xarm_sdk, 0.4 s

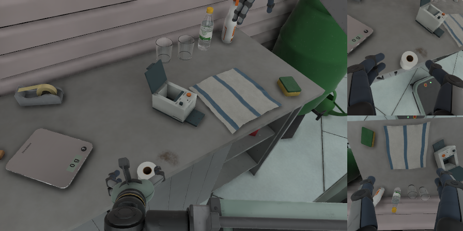R 660 -114 342, 0 0 -100, 0 100 0, 126, tips 0 -75 146, 12 74 147, -12 74 147. L 442 441 134, 64 -37 -68, -38 -91 14, 87, tips 0 53 145, 12 -51 147, -12 -51 147. Camera 171 538 706, 52 -38 -76, -54 -84 5
right.set_servo_cartesian([659.5, -114.5, 341.6, 180.0, 0.0, 180.0])
right.set_gripper_position(850)
right.move_thumb(0.0, -74.9, 145.6)
right.move_index(11.5, 73.6, 146.7)
right.move_middle(-11.5, 73.6, 146.8)
left.set_servo_cartesian([442.5, 440.7, 134.1, 168.7, -46.2, -14.4])
left.set_gripper_position(587)
left.move_thumb(0.0, 53.0, 145.4)
left.move_index(11.5, -51.1, 146.8)
left.move_middle(-11.5, -51.1, 146.8)

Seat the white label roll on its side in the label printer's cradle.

right.set_servo_cartesian([659.7, -114.6, 341.4, 180.0, 0.0, 180.0])
left.set_servo_cartesian([425.4, 438.9, 83.9, 169.1, -64.3, -20.8])
left.set_gripper_position(595)
left.move_thumb(0.0, 53.5, 145.0)
left.move_index(11.5, -52.0, 146.7)
left.move_middle(-11.5, -52.0, 146.7)
